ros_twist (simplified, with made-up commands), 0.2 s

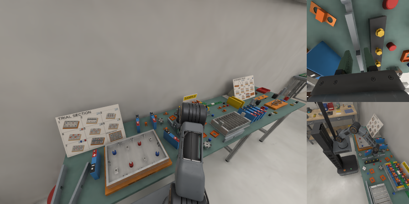R 483 -288 69, 0 -1 -100, 1 -100 1, 32. Base. Head -22 34. Camera 22 133 748, 77 -31 -56, -38 -93 0

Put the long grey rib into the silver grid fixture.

twist: {linear: {x: 0.001, y: 0.000, z: -0.077}, angular: {x: 0.00, y: 0.01, z: -0.04}}
gripper: {position: 0.032}
cmd_vel: {linear: {x: 0.000, y: 0.000}, angular: {z: 0.00}}
head: {pan: 0.00, tilt: 0.00}
